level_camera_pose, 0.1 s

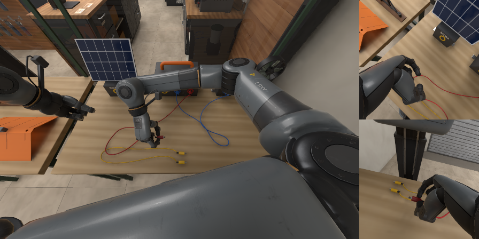R -90 475 202, 40 91 6, -18 14 -97, 0, tips 17 35 107, 25 58 109, 6 44 66, -13 42 58. L -324 373 263, 73 68 7, 67 -67 -32, 11, tips 17 -27 108, 26 -66 109, 6 -44 75, -13 -40 67. Base. Head -14 58. Camera 548, 0 85 53, 100 0 0
R478619300540591506482514403000t500500500i500500500m500500500r500500500 L419593316573568507567433468011t500500500i500500500m500500500r500500500 B500500500 E500500

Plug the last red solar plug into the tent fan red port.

R477617303540591506482514403000t503516491i499485490m500501498 Lt499500500
